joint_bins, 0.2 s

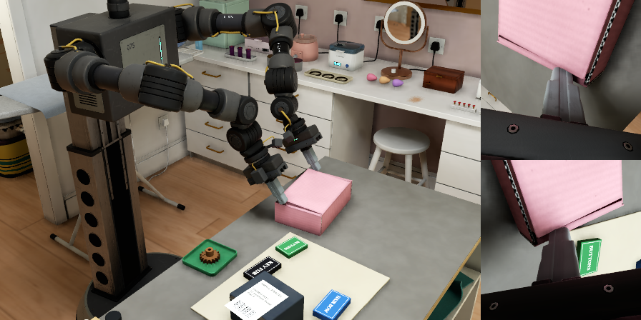R joints 97 14 -120 91 -52 -24 -104, 652 -120 83, 53 4 -85, 85 -4 53, 0. L joints 98 9 -125 87 -47 -22 -107, 664 97 79, 54 -5 -84, -84 4 -54, 0. Torso joints 778. Base. Camera 1177 -1274 881, -44 77 -47, 88 48 -2

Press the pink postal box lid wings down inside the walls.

130 127 130 123 125 140 126 0 128 128 128 128 128 128 128 0 128 128 128 128
